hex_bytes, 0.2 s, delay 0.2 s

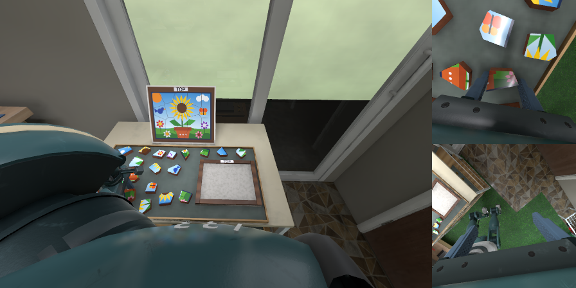R 444 89 34, 0 100 0, 85 0 -53, 110. L -340 570 275, -1 100 0, 8 0 -100, 58. Base. Head 32 46. Camera 1370, 0 72 70, 100 0 0

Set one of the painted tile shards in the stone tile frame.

80080080080080080000080D8027028008008008F9800800800800800
